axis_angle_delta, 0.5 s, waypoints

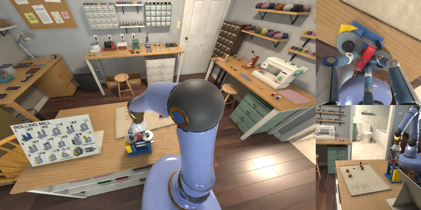R 358 185 190, -1 2 -100, -1 -100 -2, 26, tips 0 -37 146, 12 7 146, -11 7 146. Base. Camera 20 137 784, 69 -12 -72, -17 -98 0

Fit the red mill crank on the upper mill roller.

position: 0.4 -0.3 1.4; gripper: 2.7; thumb: 0.0 0.0 0.0; index: 0.0 -0.1 0.0; middle: 0.0 0.0 0.0
base: 0.0 0.0 0.0
